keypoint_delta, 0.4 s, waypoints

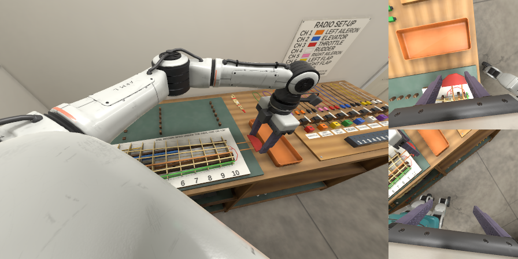R 335 212 -29, -1 100 1, 83 1 -56, 128. L 248 409 297, 0 100 1, 17 0 -99, 71. Base. Head 34 49. Camera 503, 0 75 66, 100 0 0

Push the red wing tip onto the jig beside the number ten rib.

R500500500 L490540502499501507500501495 B500500500
